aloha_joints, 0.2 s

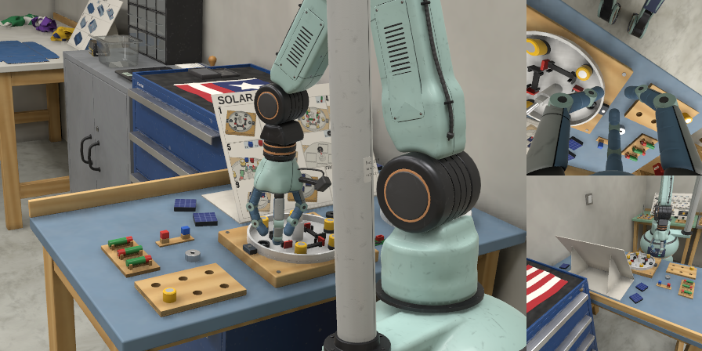R joints -7 4 140 -4 28 -73, 279 33 96, 0 -1 -100, 11 99 -1, 35, tips 0 -26 147, 22 13 147, -22 13 146. Torso joints 256. Base. Camera -664 842 655, 73 -60 -34, -62 -78 4
[-0.121, 0.068, 2.440, -0.064, 0.487, -1.282, 0.25, 0.000, -0.026, 0.147, 0.022, 0.013, 0.147, -0.022, 0.013, 0.146, 0.256, 0.000, 0.000, 0.000]

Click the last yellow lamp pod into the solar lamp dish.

[-0.279, 0.126, 2.403, -0.090, 0.469, -1.101, 0.25, 0.000, -0.026, 0.147, 0.022, 0.013, 0.146, -0.022, 0.012, 0.146, 0.256, 0.000, 0.000, 0.000]
